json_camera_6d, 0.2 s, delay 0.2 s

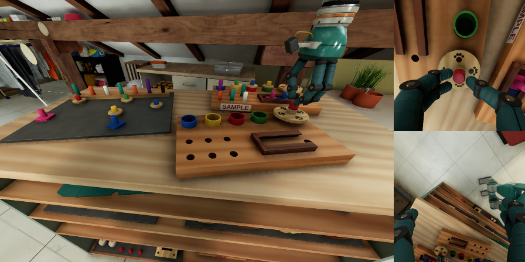R 386 -7 -157, -1 81 59, -85 31 -44, 126, tips 0 -75 146, 12 74 147, -12 74 147. L 266 -90 357, 0 81 59, -10 -58 80, 20, tips 0 19 145, 12 -18 146, -12 -19 146. Base. Head 46 36. Camera 237, 0 -81 -59
{"right": {"position": [0.386, -0.007, -0.157], "rotation": [0.534, 0.504, -0.679, -0.845, 0.310, -0.435], "gripper": 0.126, "thumb": [0.000, -0.075, 0.146], "index": [0.012, 0.074, 0.147], "middle": [-0.012, 0.074, 0.147]}, "left": {"position": [0.266, -0.090, 0.357], "rotation": [-0.995, 0.063, -0.081, -0.103, -0.584, 0.805], "gripper": 0.020, "thumb": [0.000, 0.019, 0.145], "index": [0.012, -0.018, 0.146], "middle": [-0.012, -0.019, 0.146]}, "base": [0.000, 0.000, 0.000], "head": [0.800, 0.627]}

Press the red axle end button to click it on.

{"right": {"position": [0.386, -0.007, -0.157], "rotation": [0.534, 0.504, -0.679, -0.845, 0.310, -0.436], "gripper": 0.126, "thumb": [0.000, -0.075, 0.146], "index": [0.012, 0.074, 0.147], "middle": [-0.012, 0.074, 0.147]}, "left": {"position": [0.266, -0.093, 0.354], "rotation": [-0.995, 0.063, -0.082, -0.103, -0.584, 0.805], "gripper": 0.015, "thumb": [0.000, 0.015, 0.145], "index": [0.012, -0.014, 0.147], "middle": [-0.012, -0.014, 0.146]}, "base": [0.000, 0.000, 0.000], "head": [0.798, 0.626]}
